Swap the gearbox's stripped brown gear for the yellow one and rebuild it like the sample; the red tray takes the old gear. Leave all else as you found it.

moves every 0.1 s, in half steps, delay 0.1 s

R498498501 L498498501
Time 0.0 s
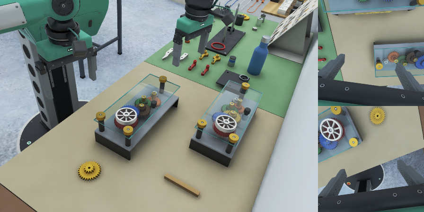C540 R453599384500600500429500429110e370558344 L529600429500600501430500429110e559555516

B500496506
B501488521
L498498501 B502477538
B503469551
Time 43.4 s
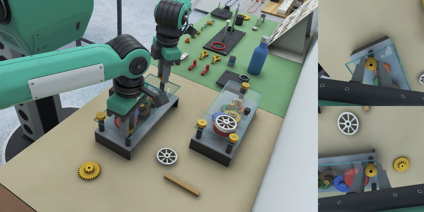C540 R489621371501600500456500410024e407566327 L512622432499600500555501417024e541566520

L500498503
hold
L500498503499500498500
hold
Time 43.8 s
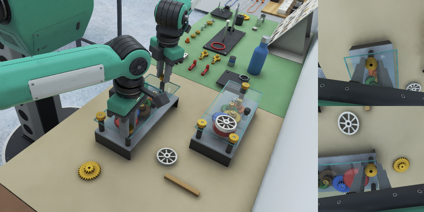C540 R489621371501600500456500410024e407566327 L512622432499600500563501422024e541566520

hold
R498478501 L498478501
R499460498500502500500 L502462506500502500500
R494464477500516500500 L518466532500514500500
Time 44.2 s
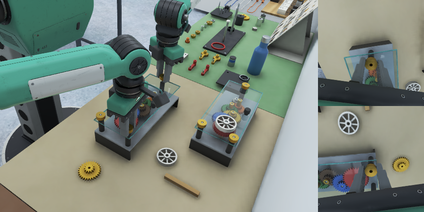C540 R489619371501600500456500410024e407564327 L512619432500600500563500422024e541564520

R489478456500530500500 L533484560500528500500
R487492443500536500500 L540508570500534500500
R487502440498538501500 L539534568500536500500e497516571
R485514442498538501500 L531558554500536500500
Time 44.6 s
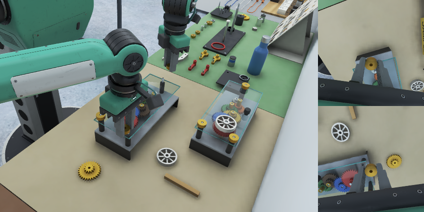C540 R487615361501600500437501422024e400564325 L519619444500600500545500411024e541566536

R487526448500538500500 L523572540500536500500
R489538454499538498500 L514582527502534499500
R492548464499536498500 L507582517502534499500
R493554473500536500500 L504570509500528500500
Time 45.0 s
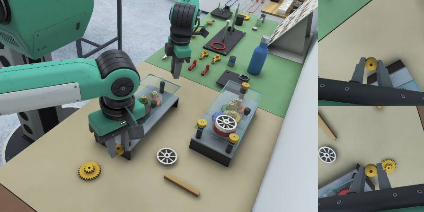C540 R485622350501600500417500444024e394568323 L524635451499600500520501402024e540575543

R494558482500538500500e496520498 L501554504500522500500
R496560488497538500500e500516500 L498536501500512500500
R495558493497536500500 L498520501
R495556496500534500500 L498510501
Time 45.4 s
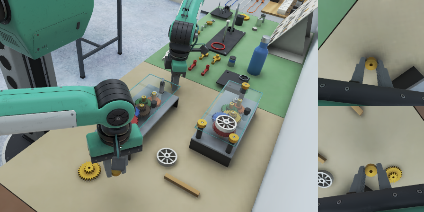C540 R484636345500600499405500469024e394572323 L524646452499600501507501400024e540579543

R497548500500530500500
R500534500500518500500 L498500501
R500520500
R500508503
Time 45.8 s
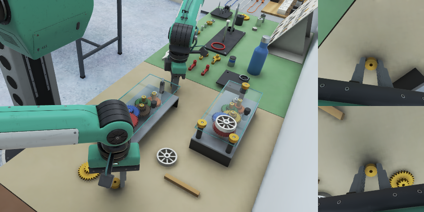C540 R484645345500600499401500486024e394576323 L524647452499600501507501400024e540579543

hold
hold
R498500501
R498500501500500500511 L498500501500500500511
hold
